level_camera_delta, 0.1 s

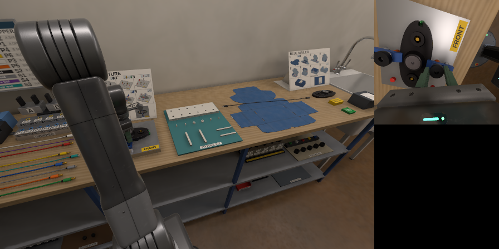R -281 536 558, 0 100 0, 59 0 -80, 36. Camera 627, 0 63 77, 100 0 0

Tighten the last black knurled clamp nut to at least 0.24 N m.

R501500500500544500489
